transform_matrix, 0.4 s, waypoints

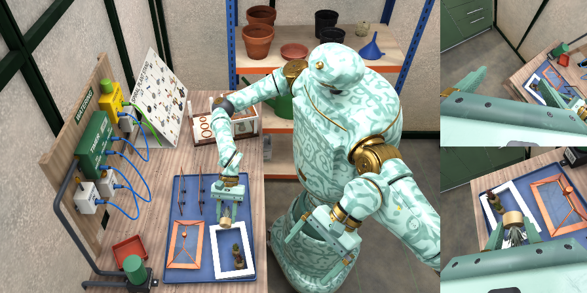R 506 96 101, 32 57 -76, 87 -49 0, 40. L 416 432 363, 63 9 -77, 27 -96 11, 110. Base. Camera 708 756 1154, -20 -67 -71, -94 34 -5
right matrix: 0.366 0.874 0.319 0.506 0.663 -0.485 0.569 0.096 0.652 0.003 -0.758 0.101; gripper: 0.040
left matrix: 0.728 0.269 0.630 0.416 0.276 -0.957 0.091 0.432 0.627 0.108 -0.771 0.363; gripper: 0.110
base: 0.000 0.000 0.000

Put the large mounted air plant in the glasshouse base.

right matrix: 0.687 0.629 0.363 0.496 0.557 -0.777 0.294 0.036 0.467 0.000 -0.884 0.156; gripper: 0.036
left matrix: 0.728 0.269 0.630 0.416 0.275 -0.957 0.091 0.432 0.628 0.107 -0.771 0.363
